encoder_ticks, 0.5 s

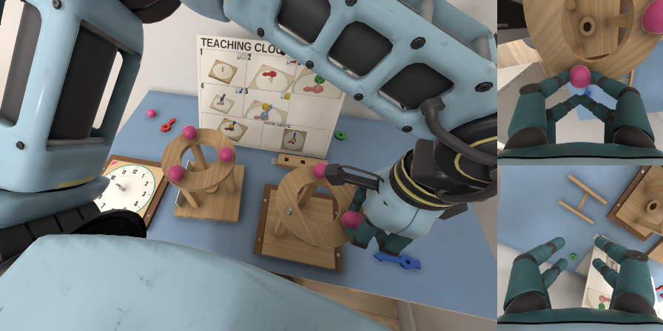R joints 129 42 -115 94 -62 91 94, 483 -202 250, 1 0 -100, -66 75 0, 40, tips 18 -29 131, 19 28 131, -19 27 130, -19 -28 131. L joints 131 -3 -98 104 -52 68 97, 264 -123 201, 0 -9 -100, 100 -2 0, 21, tips 19 19 130, 19 -19 131, -19 -5 126, -19 5 126. Torso joints 542. Head 21 58. Camera 117 23 517, 49 19 -85, 36 -93 0
3518,2526,741,3114,1341,3086,3122,40,18,-29,131,19,28,131,-19,27,130,-19,-28,131,3534,2015,929,3230,1455,2818,3147,21,19,19,130,19,-19,131,-19,-5,126,-19,5,126,542,2290,2709

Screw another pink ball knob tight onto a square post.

3517,2526,740,3113,1341,3086,3121,40,18,-28,131,19,28,131,-19,27,130,-19,-28,131,3366,2024,1037,3228,1357,2977,2326,6,19,-7,118,19,19,108,-19,17,112,-19,-17,112,542,2290,2709
